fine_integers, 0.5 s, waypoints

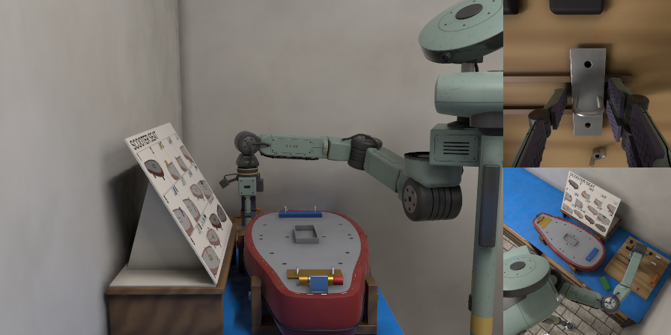R 759 -113 38, 0 0 -100, 35 -94 0, 46. Base. Camera 134 1349 451, 38 -91 -15, -92 -38 -2
75855,-11341,3810,30894,5569,-16,4594,0,0,0

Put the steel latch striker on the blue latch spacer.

75843,-11362,3863,30928,5715,-20,2296,-6,4,0
